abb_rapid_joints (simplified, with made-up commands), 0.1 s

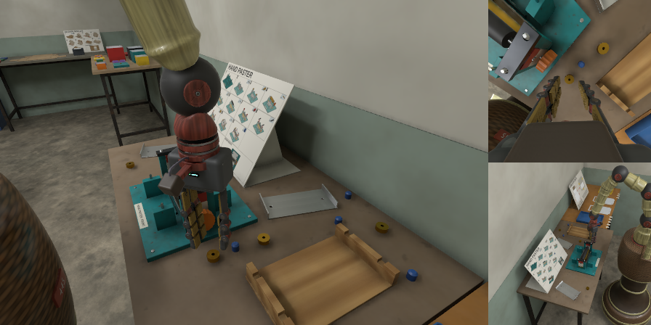R joints 0 12 46 105 0 17 -50, 457 -1 65, 1 0 -100, 76 -64 1, 40. Torso joints 272. Base. Camera 388 -384 433, 30 82 -49, 93 -36 -3
MoveAbsJ [0.2,11.9,45.7,105.0,-0.4,16.8,-49.7], v10, fine, tool0;
g_MoveTo 40.2;
Set_torso [272.4];
Set_base [0.0,0.0,0.0];

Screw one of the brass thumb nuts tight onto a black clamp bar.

MoveAbsJ [0.2,12.6,45.8,104.6,0.0,16.7,-50.9], v50, fine, tool0;
